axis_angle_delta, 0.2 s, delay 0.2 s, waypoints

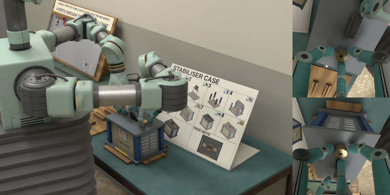R 425 10 147, -7 20 -98, -99 10 9, 32, tips 0 -24 146, 21 12 146, -20 12 146. L 389 126 149, 7 -20 -98, -34 -93 16, 32, tips 0 24 146, 20 -12 146, -21 -12 147. Base. Camera -61 -1397 909, 30 86 -41, 94 -35 -3

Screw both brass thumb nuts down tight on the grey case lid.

right position: 0.0 0.1 0.1; rotation: 0.07 -0.20 0.98 63.4; gripper: 3.2; thumb: 0.0 0.0 0.0; index: 0.0 0.0 0.0; middle: 0.0 0.0 0.0
left position: 0.0 0.0 0.0; rotation: -0.07 0.20 0.98 62.6; gripper: 3.3; thumb: 0.0 0.1 0.0; index: 0.0 0.0 0.0; middle: 0.0 0.0 0.0
base: 0.0 0.0 0.0
